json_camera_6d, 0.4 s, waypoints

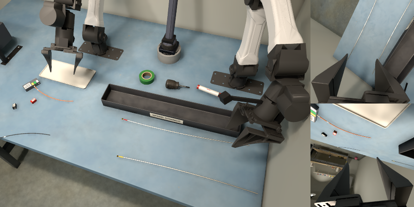R -331 -119 922, -14 97 20, 95 7 30, 75. L 217 88 728, -32 78 53, 1 -56 83, 75. Camera 1592, -4 -58 -82
{"right": {"position": [-0.331, -0.119, 0.922], "rotation": [-0.281, -0.232, 0.931, 0.950, 0.072, 0.305], "gripper": 0.075}, "left": {"position": [0.217, 0.088, 0.728], "rotation": [-0.947, -0.273, -0.169, 0.013, -0.560, 0.828], "gripper": 0.075}}

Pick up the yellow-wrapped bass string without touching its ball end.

{"right": {"position": [-0.325, -0.119, 0.916], "rotation": [-0.305, -0.232, 0.923, 0.946, 0.037, 0.322], "gripper": 0.064}, "left": {"position": [0.216, 0.088, 0.728], "rotation": [-0.945, -0.302, -0.129, 0.061, -0.548, 0.834], "gripper": 0.069}}
